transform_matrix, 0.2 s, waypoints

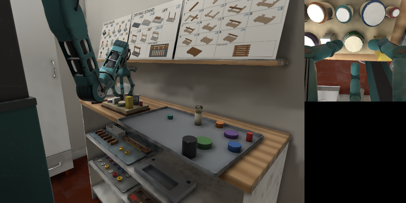R 434 120 98, 2 1 -100, -67 -75 -2, 51, tips 0 -34 152, 30 17 153, -29 17 152. Camera -217 -525 287, 79 55 -25, 57 -82 -1
matrix: 0.746 -0.666 0.022 0.434 -0.666 -0.746 0.009 0.120 0.010 -0.022 -1.000 0.098; gripper: 0.051; thumb: 0.000 -0.034 0.152; index: 0.030 0.017 0.153; middle: -0.029 0.017 0.152

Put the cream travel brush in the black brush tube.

matrix: 0.663 -0.748 0.024 0.452 -0.748 -0.663 0.007 0.095 0.010 -0.022 -1.000 0.111; gripper: 0.052; thumb: 0.000 -0.034 0.153; index: 0.031 0.017 0.152
